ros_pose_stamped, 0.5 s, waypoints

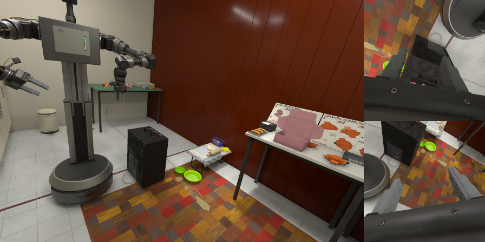R 554 -160 312, -24 80 -55, 69 54 48, 80. L 350 280 212, 0 0 -100, -94 -35 0, 59. Base. Camera 1652 -13 514, -78 54 -31, 53 84 12
right_pose: {position: {x: 0.5541, y: -0.1604, z: 0.3119}, orientation: {x: -0.287, y: -0.832, z: -0.386, w: 0.276}}
right_gripper: {position: 0.0800}
left_pose: {position: {x: 0.3499, y: 0.2799, z: 0.2121}, orientation: {x: -0.821, y: 0.571, z: 0.000, w: 0.000}}
left_gripper: {position: 0.0590}
base: {forward: 0.0000, left: 0.0000, turn_left: 0.000}

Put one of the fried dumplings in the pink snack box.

right_pose: {position: {x: 0.5557, y: -0.1639, z: 0.3121}, orientation: {x: -0.286, y: -0.831, z: -0.388, w: 0.277}}
left_pose: {position: {x: 0.3502, y: 0.2761, z: 0.2146}, orientation: {x: -0.821, y: 0.571, z: 0.001, w: 0.002}}
base: {forward: 0.0853, left: 0.0038, turn_left: 0.087}
